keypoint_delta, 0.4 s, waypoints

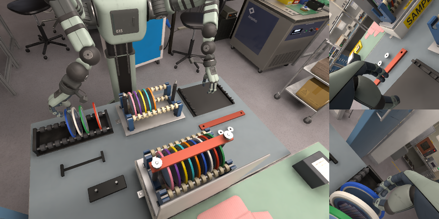R -355 584 427, -2 100 -1, -92 -3 -39, 12, tips 12 27 104, 20 51 105, 5 52 105, -8 33 55. L 277 616 661, 0 100 0, -42 0 91, 41, tips 12 -13 104, 20 -66 105, 5 -66 105, -8 -34 55. Base. Camera 734, 7 77 63, 100 -9 0

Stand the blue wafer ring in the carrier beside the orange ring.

R500508500504501502496500498t500500500i500500500m500500500r500500500 L500500500498500505502500497t500500500i500500500m500501500r500500500 B500500500
